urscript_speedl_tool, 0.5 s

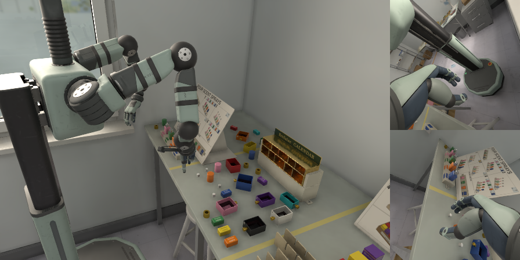R -23 609 865, 0 100 -1, 19 1 98, 48, tips 13 9 105, 20 69 105, 6 70 105, -8 33 55. L -324 596 1232, 0 100 0, 40 0 92, 29, tips 12 -19 104, 20 -61 106, 5 -60 105, -9 -33 55. Base. Camera 708, 1 46 89, 100 -2 0

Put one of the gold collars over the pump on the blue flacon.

speedl(in_tool([-0.001, 0.000, 0.000, 0.00, 0.00, 0.00]), a=5) # right
rq_move(102) # right
set_thumb([0.000, 0.000, 0.000]) # right
set_index([0.000, 0.000, 0.000]) # right
set_middle([0.000, 0.000, 0.000]) # right
set_ring([0.000, 0.000, 0.000]) # right
speedl(in_tool([-0.001, 0.000, 0.000, 0.00, 0.00, 0.00]), a=5) # left
rq_move(164) # left
set_thumb([0.000, 0.000, 0.000]) # left
set_index([0.000, 0.000, 0.000]) # left
set_middle([0.000, 0.000, 0.000]) # left
set_ring([0.000, 0.000, 0.000]) # left
set_base([0.049, -0.108, 0.468])
